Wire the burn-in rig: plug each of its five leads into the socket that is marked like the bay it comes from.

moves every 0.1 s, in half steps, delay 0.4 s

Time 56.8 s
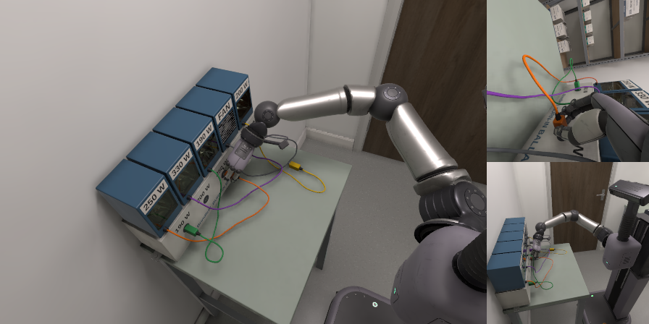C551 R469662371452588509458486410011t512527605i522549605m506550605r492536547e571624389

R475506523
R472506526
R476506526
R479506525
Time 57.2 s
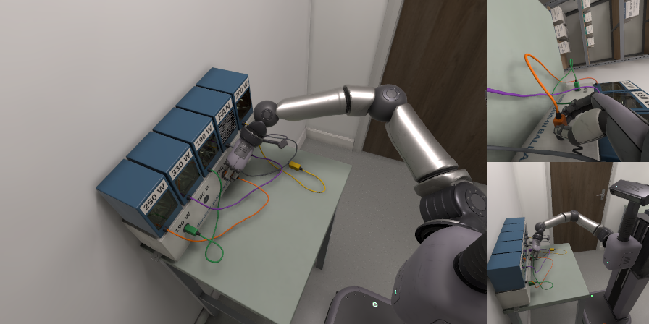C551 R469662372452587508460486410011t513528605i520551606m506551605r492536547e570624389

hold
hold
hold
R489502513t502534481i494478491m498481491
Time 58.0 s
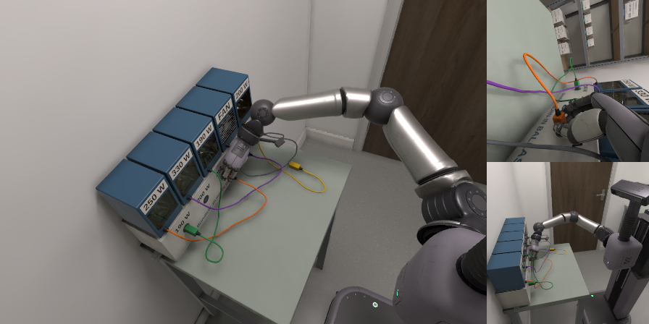C551 R467662372452587507461486409010t517530604i522553606m506552605r492537546e567625388

R527458477501516498500t500497499i500503499m499503499e537474502
R528436474501514498500t498491500i499507499m499509499r500498503
R523426480t497491499i498505499m499506499r500499504
R512444490500504500500t497494500i498503499m499503500r500499504
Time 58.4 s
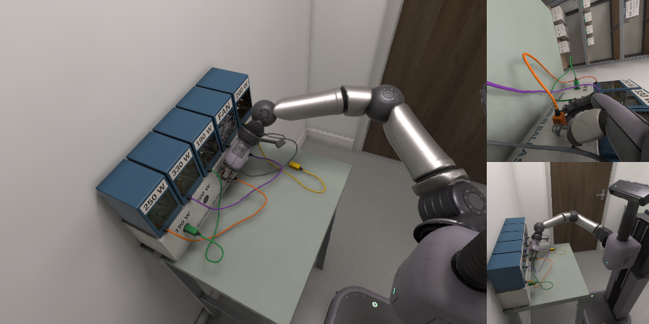C551 R467662372451587508460486410015t517527605i522555607m507554606r492537546e569624389

Rt498499500i499500500r500499505
Rt498501500i499499500m500499500r500499504
R499496497m500499500r500499504
hold
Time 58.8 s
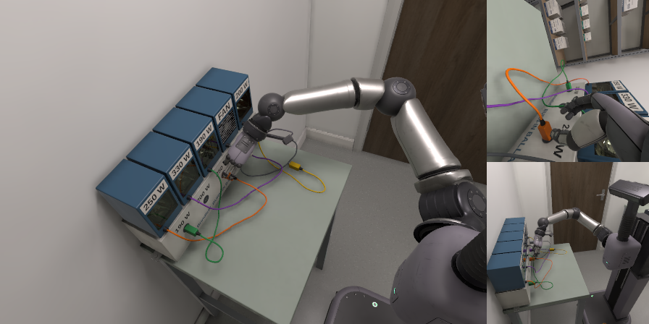C551 R471652369453587512453487413030t515519604i521561606m506561605r492535549e574619388

hold
R527500491
R556500485
R590502489500502500500
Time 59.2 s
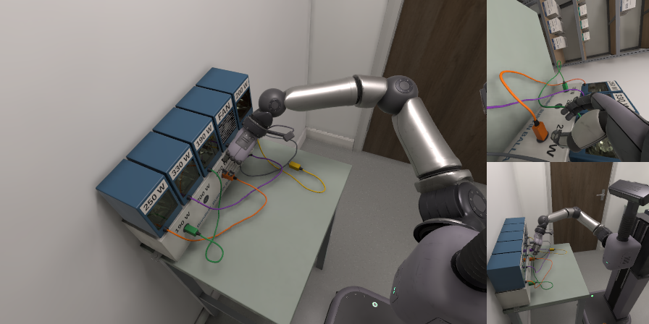C551 R472650369453587512453486413029t513519604i520560605m505560605r492534554e575618388

R610506498498504499500
R617514520498506499500
R614522540500508500500
R608526557500510500500
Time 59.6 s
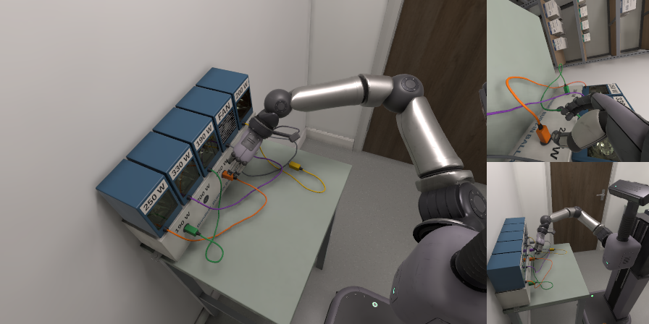C551 R477650368453587512453486413029t513519604i520560605m505560605r492534555e578618389

R603528566501512498500
R599536566499510497500
R590544562499510497500
R568556547
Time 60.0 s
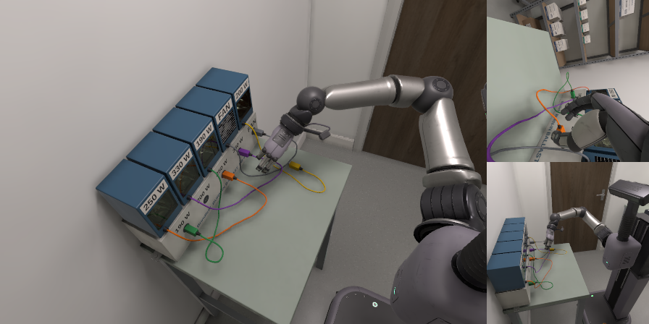C551 R496653373453587514449486415029t513519604i520560605m505560605r492534555e597624392

R545560531501506498500
R522546515
hold
hold
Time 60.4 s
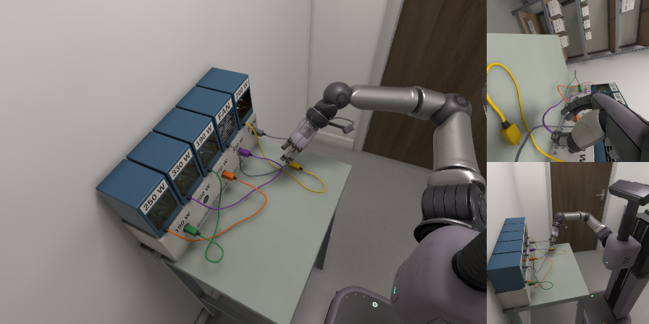C551 R513659384454587516444486419029t513519604i520560605m505560605r492534555e614638391

hold
hold
R499518497
R499536497500498500500
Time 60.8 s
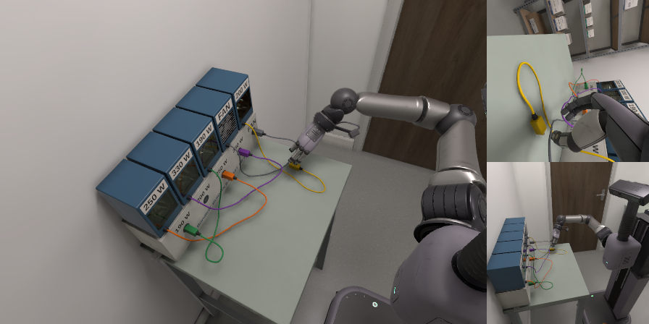C551 R517666387455587517442486420029t512519604i520560605m505560605r492534555e619646389

R501550498
R501550498
R499544497
R499538497
R498524499
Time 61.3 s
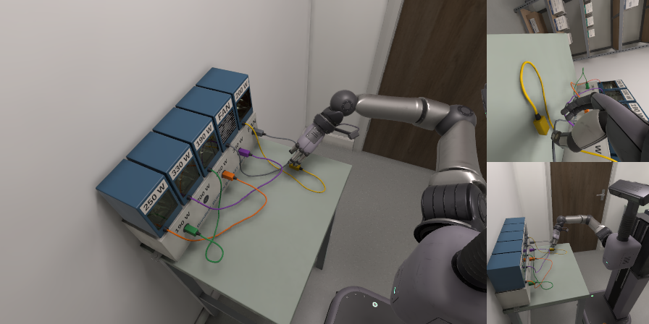C551 R517669387455587517442486419029t512519604i520560605m505560605r492534555e619647389

hold
hold
Rt501500501
hold
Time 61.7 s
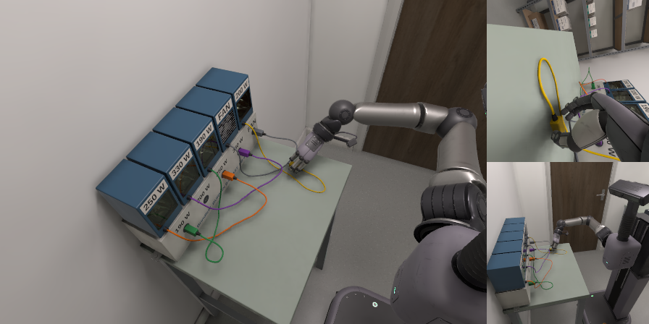C551 R517676387455587517443486419029t512519604i520560605m505560605r492534555e620649389

Rt502499501
R498504499t501504500i500495500m500495500
Rt501505500
Ri500495500m500495500
Rt502504500i500495500m500495500
Rt502504500i500495500m500495500
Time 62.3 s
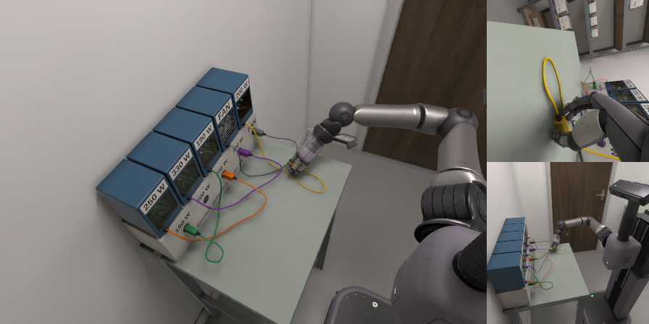C551 R517678387455587518443486419028t511520604i520560605m505560605r492534555e620649388

Rt502504500i500494500m500495500
Rt501500500i500493500m500500499
Rt501499500i500492499m500500499
Ri500491499
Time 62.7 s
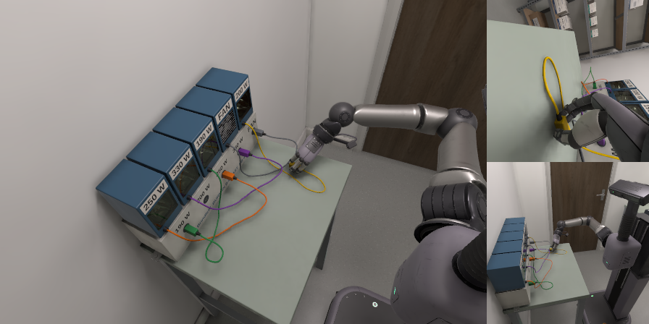C551 R517678387454587517443486419018t511524604i520555606m505554605r492534555e621649388

Rt501504499i500495498m500499499
Rt501511498i499494498m500496499r500500499
Rt502516496i498492497m500494498r500500497
R507496495t502516495i498491497m499494498
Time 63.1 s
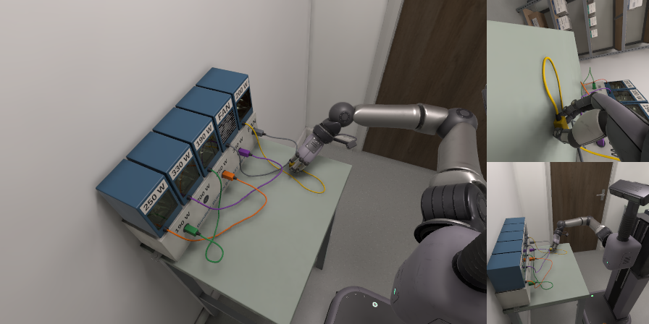C551 R517678387454587517443486419016t512524605i520552607m505553605r492534555e620649388

R518478486i498490496m499493497
R525452481t502515495r500500498
R521422484t501511497i499492497m500495498r500500498
R506406483i499493498m500496499r500500498
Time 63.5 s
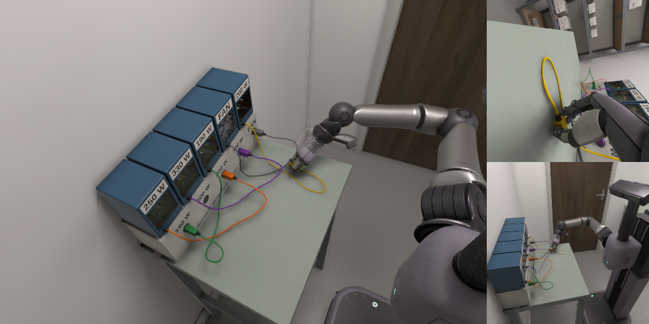C551 R517678387454587517443486419013t512525605i520550606m506552605r492534554e621649388

R491398478500498500500r500500498
R470410461t502512497r500500498
R449432437500496500500
R430460415500494500500
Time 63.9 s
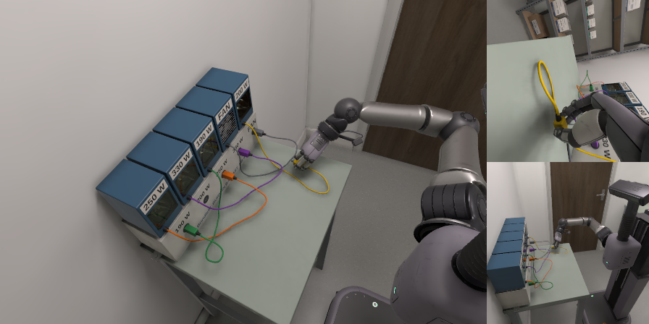C551 R520673385455587517443486419012t512525604i520550606m505551605r492534552e623651387

R419482402500492500500m500495498r500501499
R414494398500492500500
R413498395499492502500t502514496i498492497m500494497r500501499e411422503
R413500395499492502500t502515495i498491497m499493497r500501499
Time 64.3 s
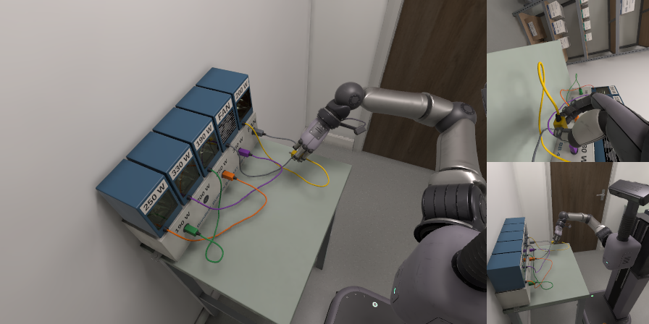C551 R517656379454587517444486419013t512525605i521550606m505551605r492534549e617643390

R412500394499492502500t502516495
R409504400499492502500
R406508409
R404520433500494500500
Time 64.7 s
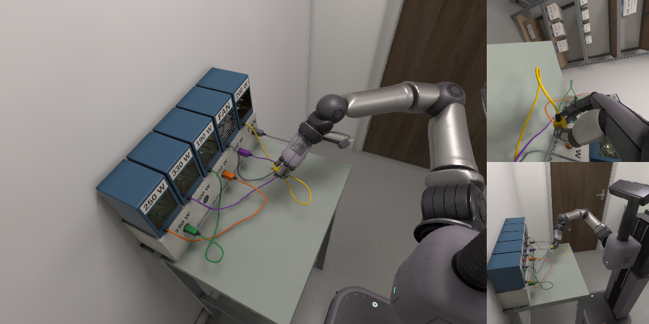C551 R503654363454588515447487416013t512525605i520550606m506551605r492535548e605627392

R404532464
R410538492
R424540514
R444532519
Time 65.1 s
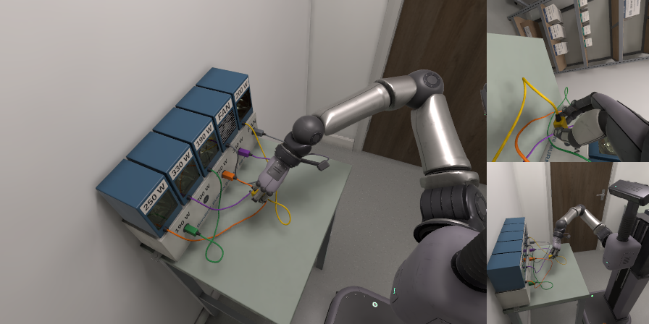C551 R488654346453588513451486414012t512525605i520549606m505551605r492536547e586615388

R469520514
hold
Rt502511497i499493498m500495498
hold
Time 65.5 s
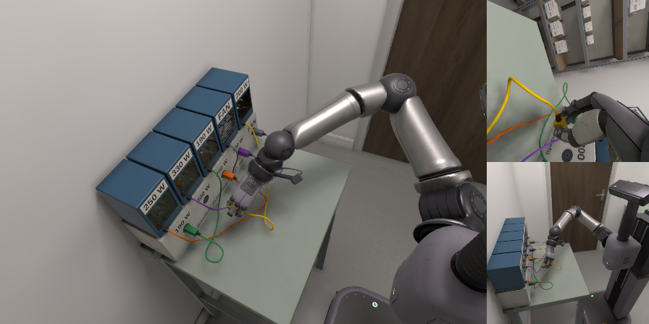C551 R472660342454588512452487413012t512525605i520549606m505551605r492536547e570615385

hold
R484496505499500502500t502512497
R466496515
R455496520499498502500
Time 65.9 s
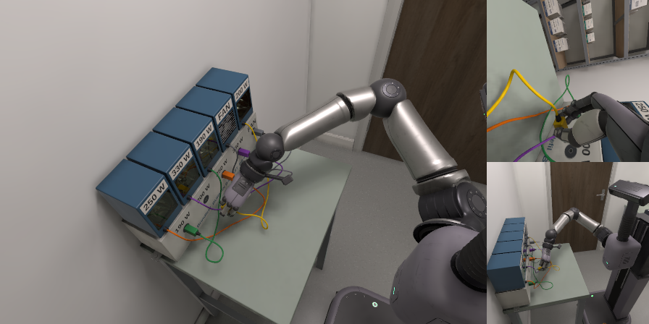C551 R468663344453588512453486413013t512525605i520549606m505551605r492536547e567617385

R455496520
R463498515t502514496
R474498512502500501500t502515496i498491497m500494498
R482498509t502514496m500495498
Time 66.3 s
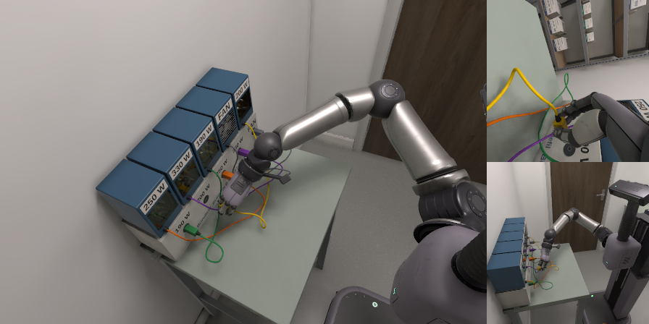C551 R466662345453587511453486413013t512525605i521549606m505551605r492536547e566618385

R485500508t502512497i498492498
hold
Rt502514496i498491497
Rt501516495i498490496m500494498
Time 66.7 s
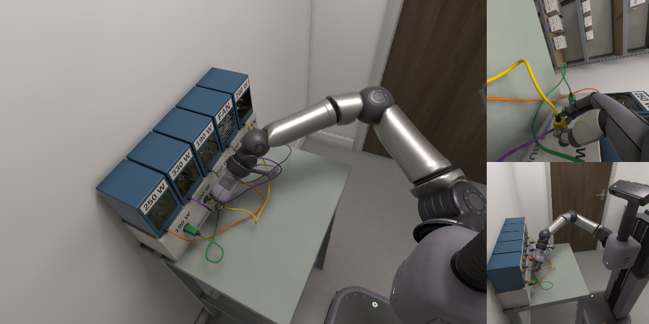C551 R459662349452587511453485413013t512525605i521549606m505551605r492536547e560621384

Rt501517495m500493498
hold
hold
R494500504t502521492i497488495m499491496
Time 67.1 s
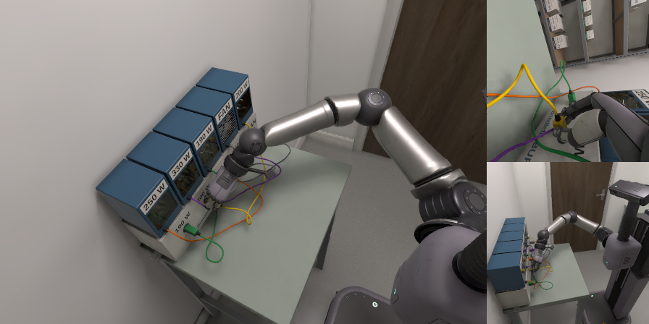C551 R458662349452587511454486413013t513525605i521549607m505551605r492536547e559621383

R493500505t504533485i495482492m498486493r500500501
R490500506500500500500t506541476i494477488m498481489
R490500506t506541476r499500500
R489502508
R489502508t505541476i494476488m499481489
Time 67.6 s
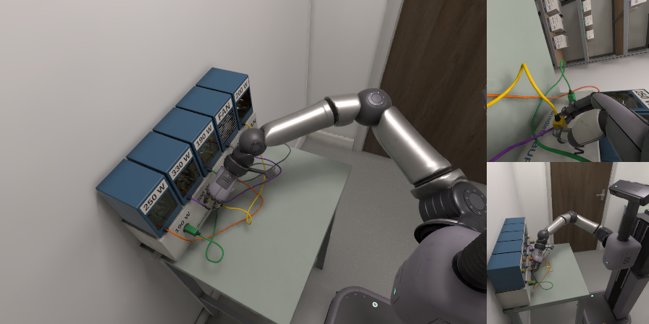C551 R458662350452587511454486413012t513525605i521548606m506550605r492536547e559621383

R487502514498500499500
R483502516
R479504521
R476504522501502498500
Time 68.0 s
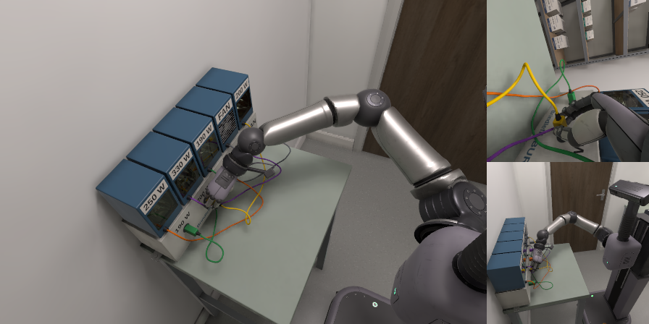C551 R458662350453587511454486412011t514526604i520549606m505550605r491536548e559622383

R472506524
R472508526
hold
hold
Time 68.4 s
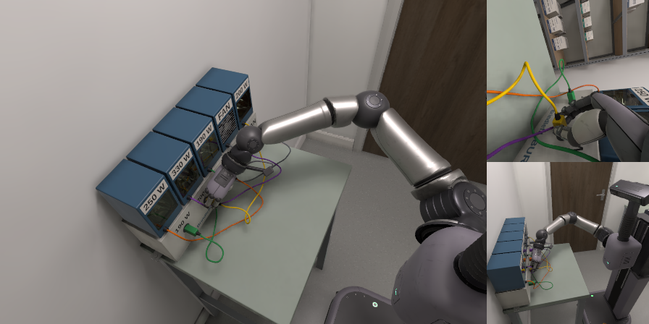C551 R457662350453588510455486412011t514526604i522549606m506550605r491536547e557623383

hold
R480506523
hold
hold
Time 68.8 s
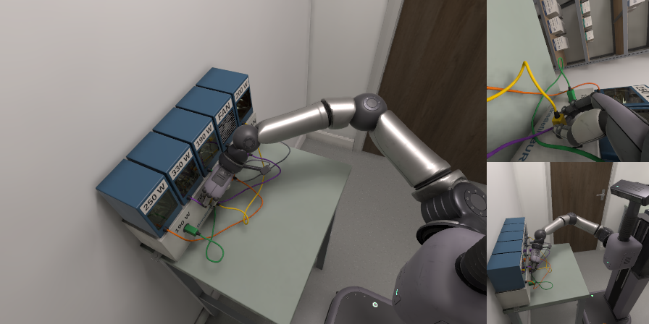C551 R456662351455589509455486412011t516527604i522550607m506551605r491536547e556624382

R489502513t502537479i493477489m498482490r501500500
R496500503t499521491i496489495m498492496r501499503
R498500499t497500499i497504499m499504500r501498507e511498505
R501496498t497492500i499510499m501509500r500500506
R514478489501504503500t497491500i499509499m501509501r500500505
R528456480t497491500i499507499m501508500r500500503
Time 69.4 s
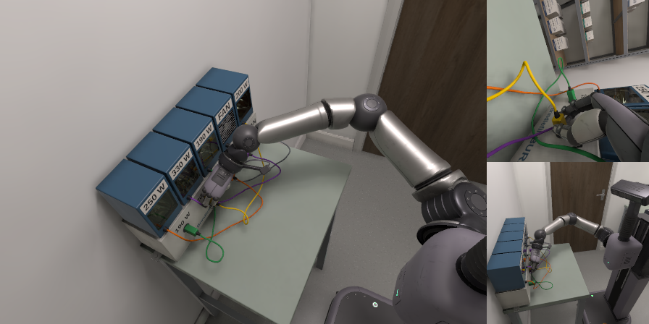C551 R456662351455589509455486412011t516527604i522550607m506551605r491536547e556623382

R530434479501502503500t499496500i499502499
R521426484501502503500t500499500i499500500m500503500
R511446492i500499500
R503470495
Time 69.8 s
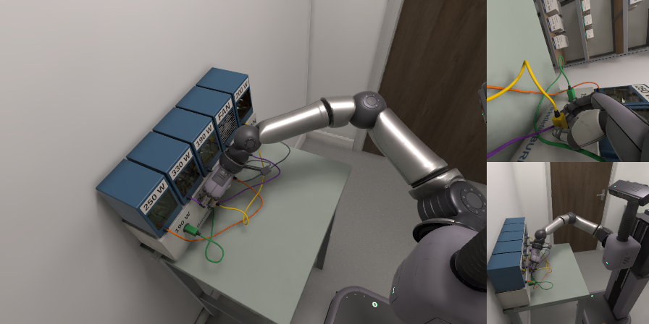C551 R456662351454588511454486413024t513522604i521558606m505558605r492535554e558622383

Rt500501500m499500500
Rm499499500
hold
hold
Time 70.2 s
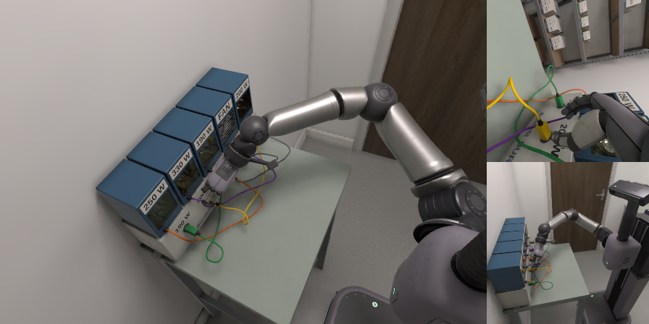C551 R460651349453587512453486413031t512518604i519560605m506562605r492534556e562617382

R522496486m499499500
R546492474m499499501
R574484458m500499501
R593478447
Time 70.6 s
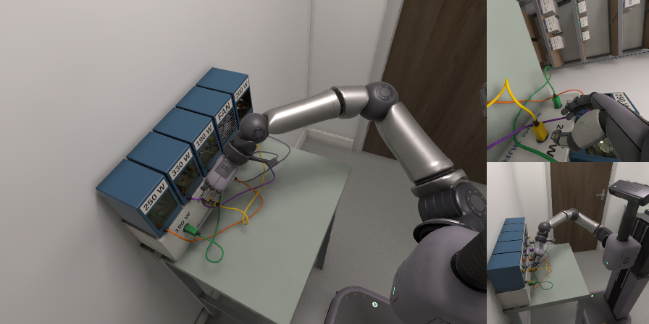C551 R460650348453587512453486413029t512519604i520560605m505561605r492534556e562616382

R600470442
R600466442m500500499e575474506
R590466448
R575470457
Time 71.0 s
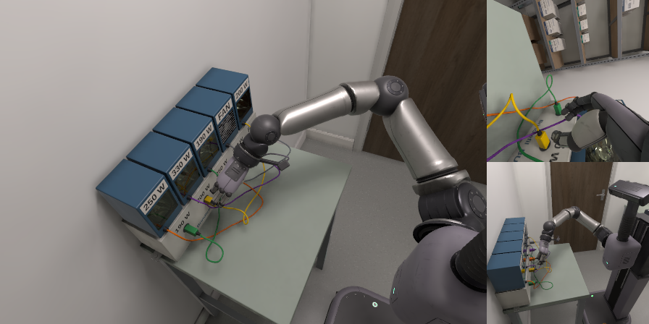C551 R468648344452587512453486413028t512519604i520560605m505560606r492534556e567614383

R547480472
hold
hold
hold
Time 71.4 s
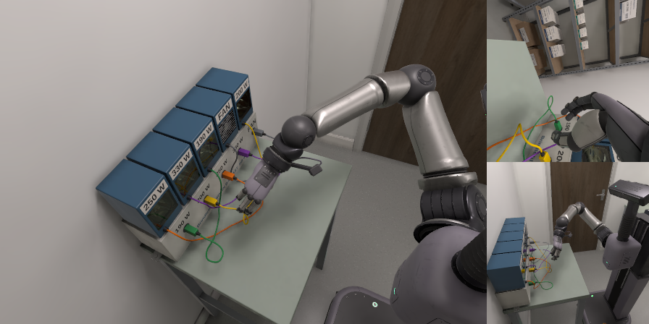C551 R485643335452587512453486413028t512519604i520560605m505560605r492534556e580609384

hold
hold
hold
hold
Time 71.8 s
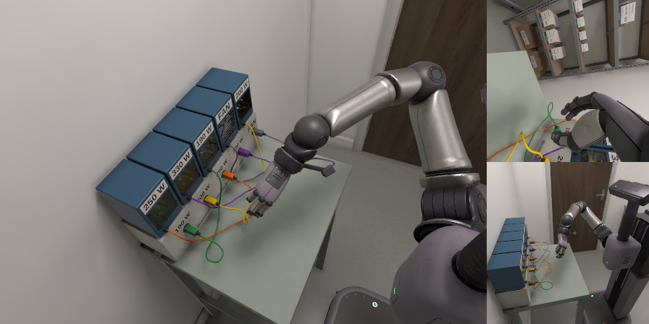C551 R489641333453587512453486413028t512519604i520560605m505560605r492534556e584607384

hold
hold
hold
hold
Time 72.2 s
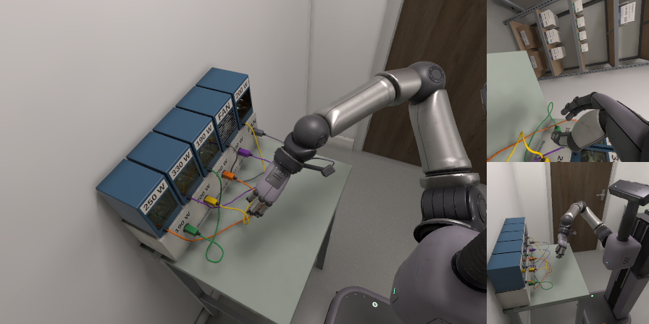C551 R489641333453587512453486413028t512519604i520560605m505560605r492534556e584608384

hold
hold
hold
hold
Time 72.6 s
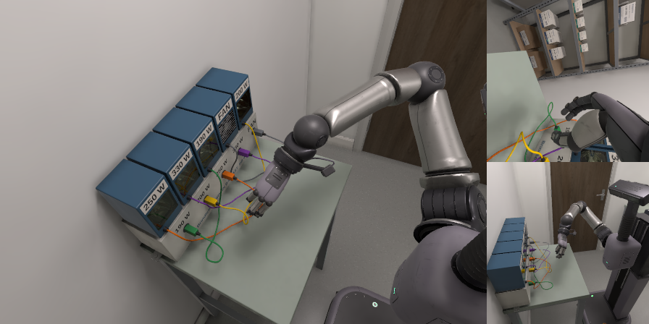C551 R489641333453587512453486413028t512519604i520560605m505560605r492534556e584608384

done
